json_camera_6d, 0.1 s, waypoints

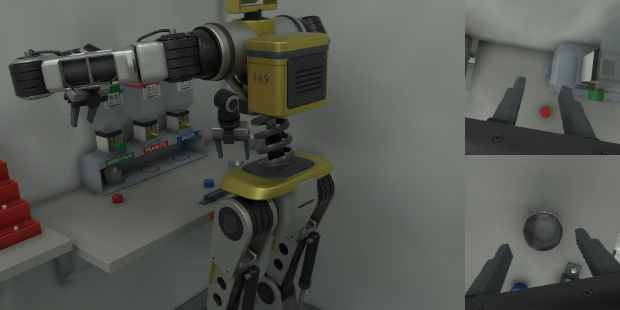R 5 -1 1643, 11 78 62, 98 3 -21, 79. L -430 -100 1444, -32 73 60, 69 -25 67, 42. Base. Camera 610, -4 -95 -32
{"right": {"position": [0.005, -0.001, 1.643], "rotation": [0.185, -0.628, 0.756, 0.977, 0.032, -0.212], "gripper": 0.079}, "left": {"position": [-0.430, -0.100, 1.444], "rotation": [-0.647, -0.632, 0.428, 0.694, -0.254, 0.674], "gripper": 0.042}, "base": [0.000, 0.000, 0.000]}

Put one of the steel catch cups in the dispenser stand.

{"right": {"position": [0.010, 0.029, 1.669], "rotation": [0.184, -0.628, 0.756, 0.977, 0.032, -0.211], "gripper": 0.079}, "left": {"position": [-0.430, -0.099, 1.444], "rotation": [-0.647, -0.632, 0.428, 0.694, -0.254, 0.674], "gripper": 0.042}, "base": [0.000, 0.000, 0.000]}
